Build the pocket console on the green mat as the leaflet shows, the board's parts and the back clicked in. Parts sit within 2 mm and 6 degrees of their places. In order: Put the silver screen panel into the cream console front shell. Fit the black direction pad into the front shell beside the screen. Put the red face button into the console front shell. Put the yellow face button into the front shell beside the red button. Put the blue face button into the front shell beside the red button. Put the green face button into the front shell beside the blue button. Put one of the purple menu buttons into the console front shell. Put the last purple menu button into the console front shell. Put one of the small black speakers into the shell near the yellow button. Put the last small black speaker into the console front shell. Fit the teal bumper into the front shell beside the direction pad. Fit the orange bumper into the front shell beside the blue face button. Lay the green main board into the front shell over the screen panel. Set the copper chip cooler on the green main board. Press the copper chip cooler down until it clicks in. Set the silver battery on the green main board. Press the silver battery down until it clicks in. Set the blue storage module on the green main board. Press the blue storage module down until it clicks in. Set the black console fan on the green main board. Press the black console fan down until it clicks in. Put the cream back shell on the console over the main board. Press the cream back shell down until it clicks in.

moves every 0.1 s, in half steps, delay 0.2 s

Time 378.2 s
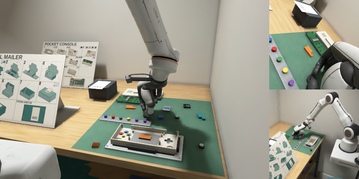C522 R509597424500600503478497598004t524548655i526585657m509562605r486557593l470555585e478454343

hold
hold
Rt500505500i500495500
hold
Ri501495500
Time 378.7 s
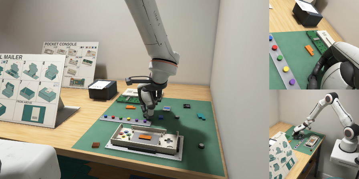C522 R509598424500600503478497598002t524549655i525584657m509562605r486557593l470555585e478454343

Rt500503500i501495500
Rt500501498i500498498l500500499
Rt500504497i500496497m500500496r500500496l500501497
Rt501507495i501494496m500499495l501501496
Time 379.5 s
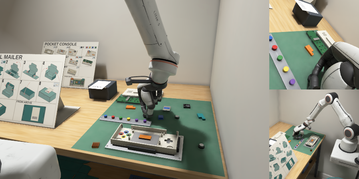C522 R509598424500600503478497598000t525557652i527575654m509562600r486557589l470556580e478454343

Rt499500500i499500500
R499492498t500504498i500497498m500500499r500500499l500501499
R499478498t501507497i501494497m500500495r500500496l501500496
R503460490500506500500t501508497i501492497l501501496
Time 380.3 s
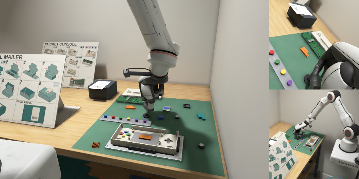C522 R510589420501600504487497599000t524558654i527574656m509562599r486557588l470557579e476448339

R498502501m500500496r500501496l500501497
Rt501504498i501496498m500500496r500501496l500501497
Rt500501499i500499499
R497508503500496500500t500499499i500501499m500500499r500500499
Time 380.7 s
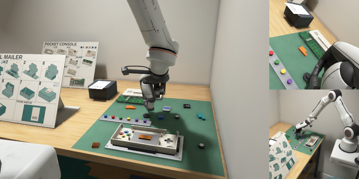C522 R510588419501600503489497599000t524558654i527574656m509562594r486558583l470558575e474445337

R494522513500490500500t500495500i499506500m500500506r500499503l500500504
R492532518500486500500t500492500i499509500r500499509l500498505
R493532520500484500500t500492501i499509501m500498507r500499507l501498509
R494528513502488499500t500495500m500498506r500500504
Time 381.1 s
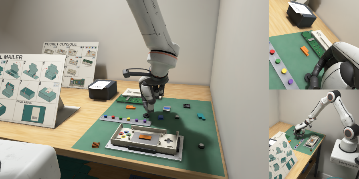C522 R510592421500600503484497599000t524555654i526579656m509562596r486557584l469558576e476448339

R497520503502496499500m500499505r500500503l501499504
R497508499r500500503l500500502
R499500498m500501502l500500501
Rt500501500m500502502r499501502
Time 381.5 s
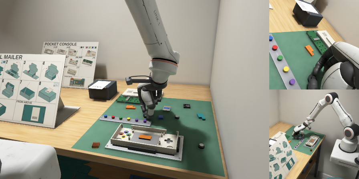C522 R509598423500600503478497597004t524548654i525586657m509560603r486556592l470555584e478454343

hold
hold
Rt500504500i500496500
hold
Rt500504500i500496500
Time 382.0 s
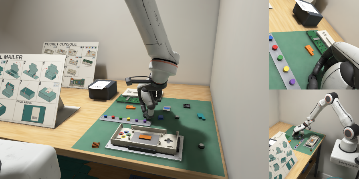C522 R509598423500600503478497597004t524549654i525586657m509562605r486557594l470556585e478454343

Ri501496500
Rt500503501i501496500
Rt500500499i500499498
Rt501503498i501497497m500500497r500500497l501500498
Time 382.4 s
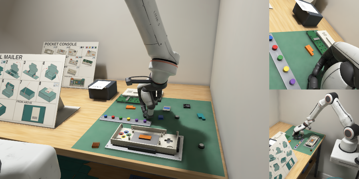C522 R509598423500600503478497597000t524553655i526582657m509562605r486557594l470556585e478454343

Rt501506496i501494496m500499495r500500496l501500496
Rr500500496
Ri501493497m500500495r500500496l501501496
Rt501507497m500500495r500501496l501501496
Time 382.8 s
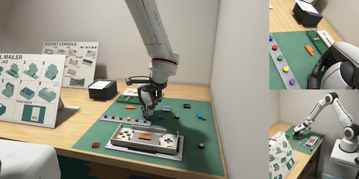C522 R509598423500600503478497597000t524553655i526581656m509562602r486557591l470556583e478454343

Rm500500496r500501496
Rm500500496r500501496l500501497
Rt501507496m500500496r500501496l500501497
Rm500500496r500501496l500501497
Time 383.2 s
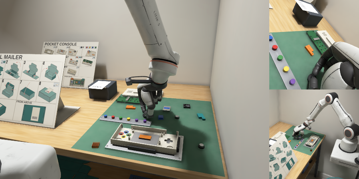C522 R509598423500600503478497597000t524553655i526581657m509561596r486557586l470557578e478454343

R500496500m500501497l500501497
Rm500501497r499502498
R499496498
R497494499m500502498r499502499l500501499
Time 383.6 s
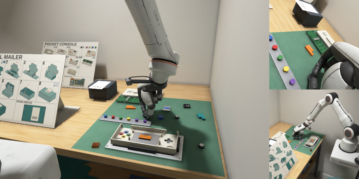C522 R509598423500600503478497597000t524553654i526581657m509562591r486558581l469558574e478454343

hold
R499494498
R499494498
R499492498
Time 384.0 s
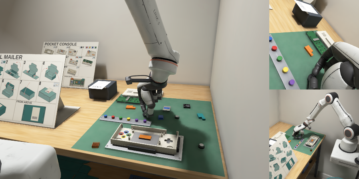C522 R509597424500600503478497598000t524553654i526581657m509564589r485560580l469560572e478453343

R499486498
R499476498
R503464486500508500500
R509456468500522500500
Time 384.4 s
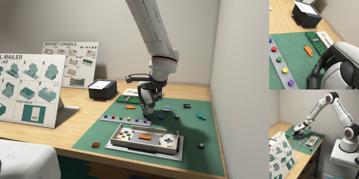C522 R509595424500600503478497598000t524553654i526581657m509564589r485560580l469560572e477452342

R516460448500530500500
R519476434498534501500
R522490427498534501500
R525494423500534500500
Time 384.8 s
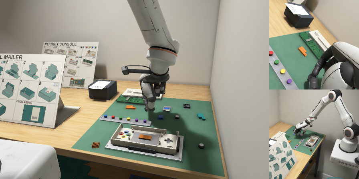C522 R511587417501600504492497600000t524553654i526581657m509564589r485560580l469560572e474444335

R525496421500536500500
R523496422497534499500
R523496422497534499500
R525496421498534501500
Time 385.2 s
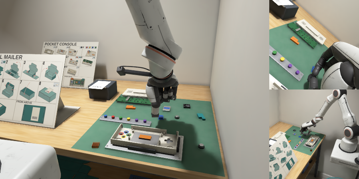C522 R517585399501600504522496597000t524553654i526581657m509564589r485560580l469560572e471436325

R523496428498532501500
R518496441497528499500
R511498463497516499500
R505500485497506499500
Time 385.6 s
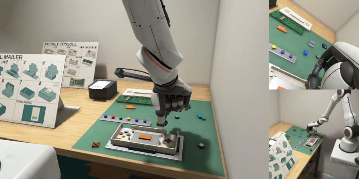C522 R522584384501600504543496590000t524553654i526581657m509564589r485560580l469560572e470433319

hold
hold
R498498501
hold
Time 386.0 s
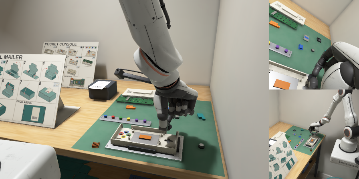C522 R524585379502600503550497586000t524553654i526581657m509564589r485560580l469560572e470432317

R499500498500504500500
R500504496502516499500
R499506492502528499500
R498508490502534499500
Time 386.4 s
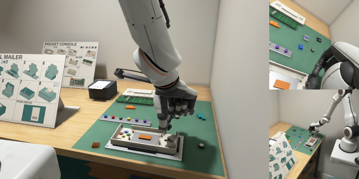C522 R524585379502600502551497586000t524553654i526581657m509564589r485560580l469560572e469432318

R500508489502532499500
R500510489499532498500
R500510489499534498500
R497510488499534498500
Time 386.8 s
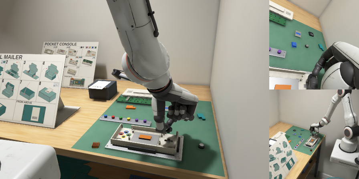C522 R524587378502600504572495570000t524553654i526581657m509564589r485560580l469560572e467432320

R500512489499528498500t502508496i501493497r500501499
R500522494499516498500
R499526498
hold
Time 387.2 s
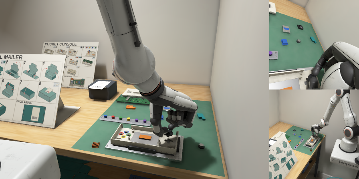C522 R524589376503600504585495553000t524553654i526581657m509564589r485561580l469560572e467432323

R500502500
R499498498
hold
R499498498501500502500
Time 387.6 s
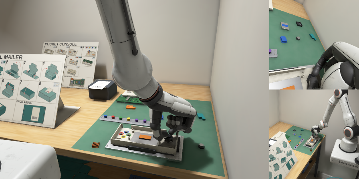C522 R524593375504600503586495551000t525553654i526582657m509564589r486561579l469560572e469435326

R501498497501500504500
R503500497500500506500
R501504497
R499506498
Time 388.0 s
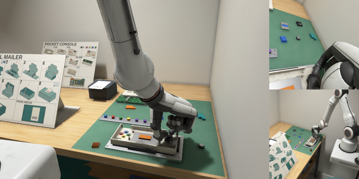C522 R524593375501600504586497551000t525553654i526582657m509564589r486561579l469560572e469435325

R497506499
hold
R499500498
hold
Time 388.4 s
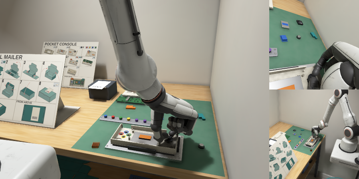C522 R524594375500600504586498551000t525553654i526582657m509564589r486561579l469560572e470435326

hold
Rt501506497
Rt500503499i500497499
Rt500499500i500501500
hold
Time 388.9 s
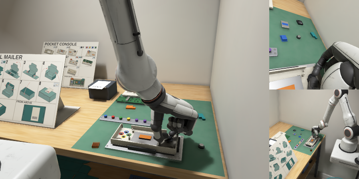C522 R524594375500600504586498551000t525553654i526581657m509564589r486561579l469560572e470435326

Rt500498500i500502500
Rt500498500i500503500m500499505r500499502l500499502
Rt500498500i500502499m500499508r500497509l501497507
Rm500499508r500498506l501498505
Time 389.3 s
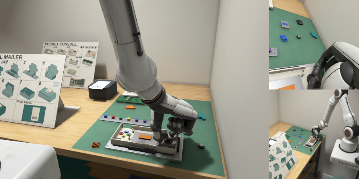C522 R524594375500600504586498551001t525552654i526583657m509564589r486561579l469560572e470436326

Rm499500509r500496506l501498507
R500488500m499499508r500498505l500500504
R498472501m500498505r500498504
R482470514500498500500i500499500m500500503r500500503l501500502
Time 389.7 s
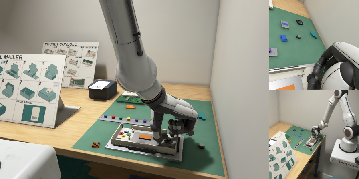C522 R524594375500600504586498551002t525550654i526585656m509563599r486558587l469557579e470436326

R458478534500496500500m500500502r500501502
R435490554499492498500r500501502l501499502
R423498565499490498500m500500501r500501502
R417502572500490500500
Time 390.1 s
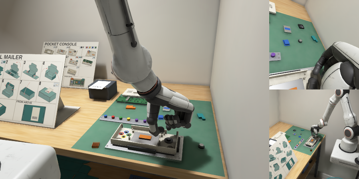C522 R520589379500600504585498552002t525550654i526584657m509562604r486556592l469557583e465432324

R415502573500490500500l500499501
R415502573500488500500
R417502572500488500500
R415502573500490500500
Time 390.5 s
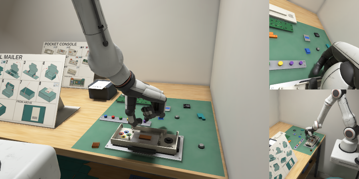C522 R500589396502600503581497559002t525550654i526584657m509561605r486557594l469555585e453433334

R418502571500490500500
R423502567500490500500
R434502556500492500500
R459498533503494501500
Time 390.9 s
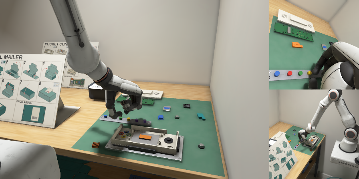C522 R484590410502600502576497565002t525550654i526584657m509561605r486557594l469555585e446435340

R485498512
hold
hold
hold
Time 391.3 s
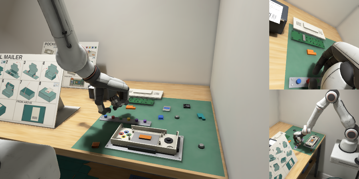C522 R474591419503600502573496568002t525550654i526584657m509561605r486557594l469555585e442437344

hold
R501498497
R503498497
hold
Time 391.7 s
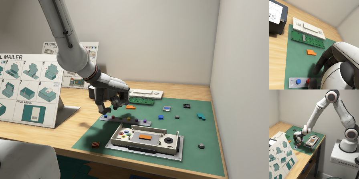C522 R474591419502600503573497568002t525550654i526584657m509561605r486557594l469555585e442437344

hold
R499516496
R499534496
R499534498
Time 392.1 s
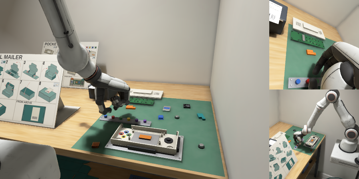C522 R474591419502600503573496568002t525550654i526584657m509561605r486557594l469555585e442437344

R500520500500500500500
R499508498
hold
hold
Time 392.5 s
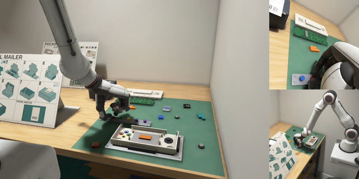C522 R474598418502600502573497568002t525550654i526584657m509561605r486557594l469555585e443441348

Rt500504501i500495500
hold
R499500498t499504500i500495500
Rt500499499i500499499
